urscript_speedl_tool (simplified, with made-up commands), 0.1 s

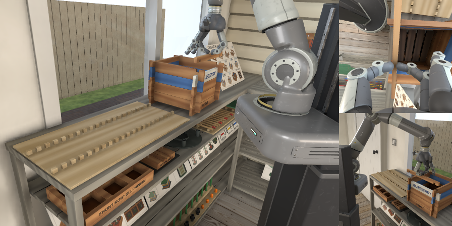R 201 171 1155, 1 100 -1, -85 1 53, 5, tips 0 -17 159, 30 104 173, 0 12 161, -30 99 175. Base. Camera 448, 2 39 92, 100 -6 0

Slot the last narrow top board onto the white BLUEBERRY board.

speedl(in_tool([-0.042, 0.009, 0.058, -0.01, 0.02, -0.01]), a=5)
rq_move(255)
set_thumb([0.000, 0.000, 0.000])
set_index([0.000, 0.000, 0.000])
set_middle([0.000, 0.000, 0.000])
set_ring([0.000, 0.000, 0.000])
set_base([0.000, 0.000, 0.00])
